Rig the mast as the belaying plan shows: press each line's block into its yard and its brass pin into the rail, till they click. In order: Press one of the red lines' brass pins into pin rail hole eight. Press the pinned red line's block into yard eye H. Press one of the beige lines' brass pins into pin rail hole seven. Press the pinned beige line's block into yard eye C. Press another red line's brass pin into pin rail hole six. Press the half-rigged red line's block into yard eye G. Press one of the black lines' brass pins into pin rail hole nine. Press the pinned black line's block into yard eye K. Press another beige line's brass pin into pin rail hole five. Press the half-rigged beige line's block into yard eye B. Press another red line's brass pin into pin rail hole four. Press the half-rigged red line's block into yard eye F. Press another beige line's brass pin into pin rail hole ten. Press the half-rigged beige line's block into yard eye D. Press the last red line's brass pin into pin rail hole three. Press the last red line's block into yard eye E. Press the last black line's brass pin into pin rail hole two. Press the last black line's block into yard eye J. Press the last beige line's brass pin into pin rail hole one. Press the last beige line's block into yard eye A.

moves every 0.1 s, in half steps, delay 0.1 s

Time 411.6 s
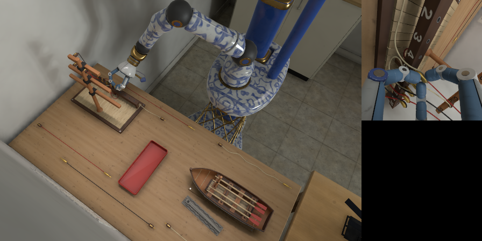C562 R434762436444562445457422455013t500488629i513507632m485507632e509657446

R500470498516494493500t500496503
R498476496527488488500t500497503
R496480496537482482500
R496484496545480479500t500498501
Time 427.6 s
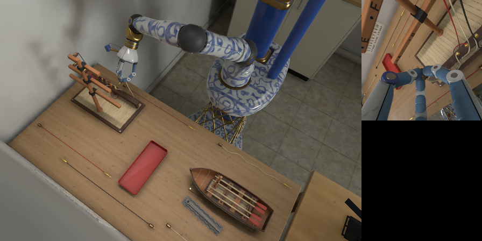C562 R443736427467575443537566565005t500493644i511504644m488504644e517655411

R462522468496508502500i479497488
R472516466500504500500m521498489
R480512471
R487508479
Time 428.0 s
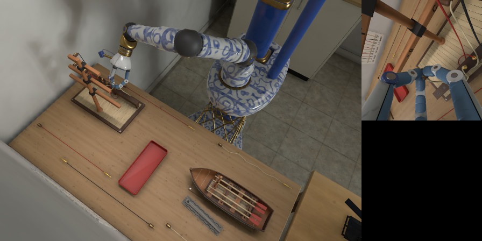C562 R436740421465574443540567563005t500493644i511504644m488504644e516659410

R493504488500500502500i479498488
Rm521498488
Rt500499500
hold
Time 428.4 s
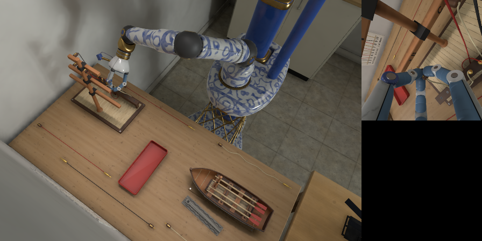C562 R435740420464574443539567563005t500493644i511505644m488505644e516659409

hold
R498498494504500506500t500501500
R495498486507500512500t500501500i479497488e513500477
R493496482509498513500
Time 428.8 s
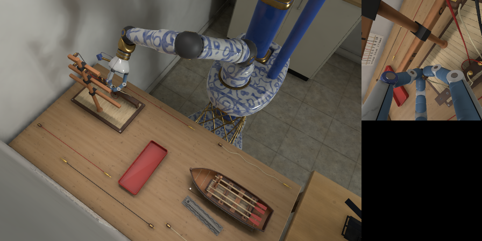C562 R435740418461574445537567564005t500493644i511505644m488505644e517659407

R493496482509498513500
R493498488
R495500490502500504500
R494500494
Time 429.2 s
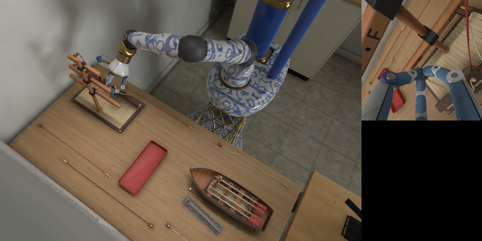C562 R433740416457574448532566568005t500493644i511505644m488505644e519659404

R496500494498500498500
R496500496491500489500
R496500498485500479500
R494502500482500473500
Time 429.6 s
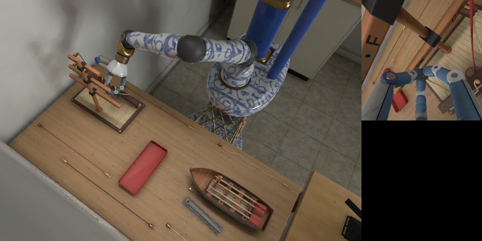C562 R432740415463574444537568564005t500493644i511505644m488505644e516660407

R494502500482500475500m521497488
R498502498494500496500
R504502496505500518500e515492479
R505500492516500527500
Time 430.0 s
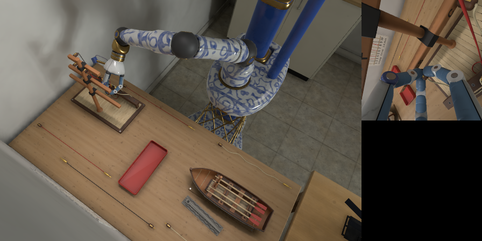C562 R432740415466572440540569560005t500494644i511505644m488505644e514661409

R501500492520500523500
R498498494508500505500
R494500496491500485500
R492504501478500477500
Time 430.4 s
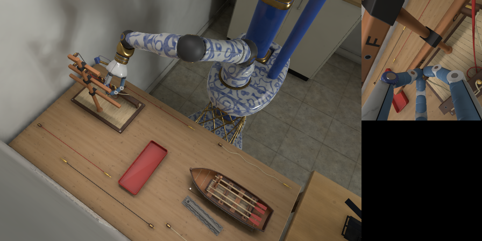C562 R432740414463574443537568563005t500494644i511505644m488505644e516660407

R494506500475500482500
R496502496488500501500
R499502492505500516500
R501500490509500515500e516494475
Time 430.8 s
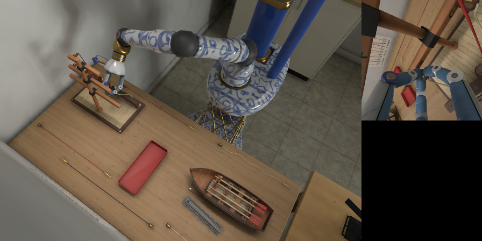C562 R432740414464570438539572558005t500494644i511506644m488506644e514661411

hold
hold
hold
R499500492509500513500t500501499i475493483m526493483
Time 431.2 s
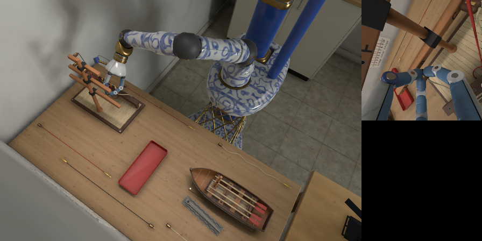C562 R432740414462570439537572559005t500494644i511506644m488506644e515661409

R499502490513500521500t500504498i472491480m529491480
R497500492504500506500i471491479
R494502494491500487500i473492482m527493482
R494500496495500482500t500503499
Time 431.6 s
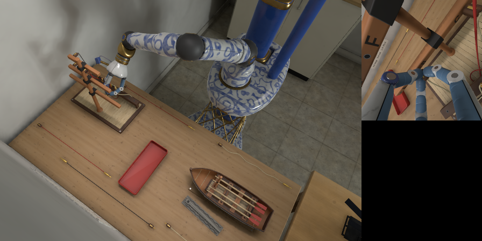C562 R432740414460570441535571561004t500495643i511505644m488505644e516660408

R498498496505500488500i473492481m528493481
R500498498508498493500
R502500500t500502499i479494487m522494487
R502502500502500500500t500501499i492498496m508498496
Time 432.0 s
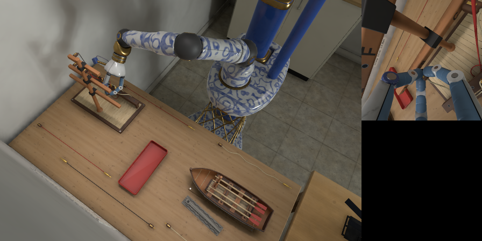C562 R432740414465574442539568563005t500494644i511505644m488505644e516660408

Rt500500499i500501500m500501500
R500500500t500499500i501501500m499501500
Rt500498500i501501500m499501500
Rt500497501i501501500m499501500
